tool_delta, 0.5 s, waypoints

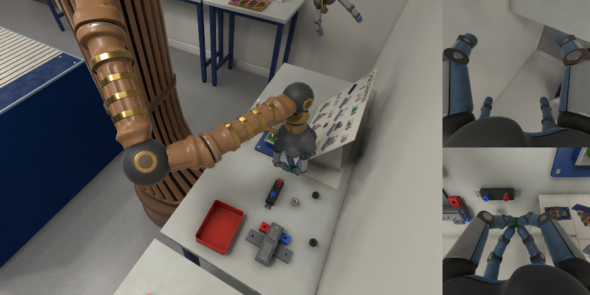R 247 721 501, 16 98 -9, 96 -13 26, 15, tips 0 -19 176, 18 0 176, 0 16 176, -17 0 176. L 509 488 1151, 68 70 21, -62 70 -35, 195, tips 0 110 179, 110 0 179, 0 -110 179, -110 0 179. Base. Camera 845, 0 78 63, 100 0 0

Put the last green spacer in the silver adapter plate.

R646466419506496536485t500505498i491499495m500492496r508500495 L500500500 B500500500
